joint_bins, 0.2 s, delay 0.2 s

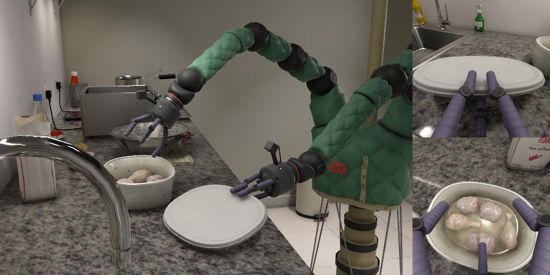R joints 11 52 -3 65 124 -23 14, 833 -396 148, 68 -24 -70, 4 -93 36, 102. L joints -9 52 51 34 164 34 22, 832 -63 72, 92 -37 -15, -26 -83 50, 20. Torso joints 264. Camera 1681 467 466, -78 -58 -24, -59 81 -1

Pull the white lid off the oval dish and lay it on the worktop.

128 128 128 128 128 128 128 255 124 123 145 96 132 88 126 127 127
